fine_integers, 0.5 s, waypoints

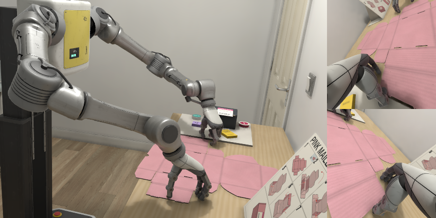R 655 -348 20, -7 -1 -100, 87 49 -7, 80, tips 11 3 134, 24 99 135, 6 100 135, -11 99 131. L 676 129 8, -10 9 -99, -69 71 13, 28, tips 15 -20 122, 16 -82 123, 7 -47 80, -11 -44 71. Base. Camera 753 -1254 559, -19 94 -30, 97 23 9
65549,-34809,1985,-15482,-26650,744,8003,1081,312,13399,2449,9870,13507,620,9998,13546,-1124,9928,13130,67564,12851,771,11560,-28558,-1825,2767,1474,-2036,12205,1643,-8150,12344,674,-4694,8011,-1086,-4373,7097,0,0,0

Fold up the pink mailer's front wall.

62827,-34799,1896,-15442,-26579,829,7966,1075,373,13395,2458,9832,13530,641,9940,13530,-1130,9883,13132,64852,12944,663,11518,-28514,-1933,2853,1473,-2040,12203,1683,-8197,12424,676,-4696,8021,-1018,-4375,7106,-13,-10,-3
